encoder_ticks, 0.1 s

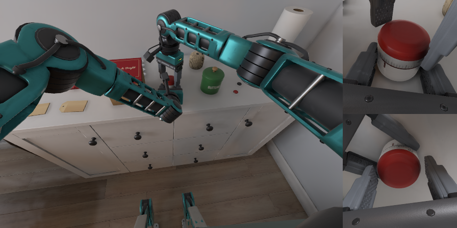R joints 76 6 -72 48 -112 92 -93, 587 -69 60, 1 0 -100, 74 67 0, 70. L joints 88 -11 -139 77 -164 66 134, 578 -69 20, 93 -12 -35, -13 -99 0, 61. Torso joints 166. Camera 114 -10 432, 60 -8 -79, -14 -99 0
2908,2120,1229,2598,775,3095,994,70,3046,1924,470,2925,182,2804,3571,61,166

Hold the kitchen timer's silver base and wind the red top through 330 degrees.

2908,2120,1229,2598,775,3095,995,70,3046,1924,470,2926,181,2805,3571,49,166
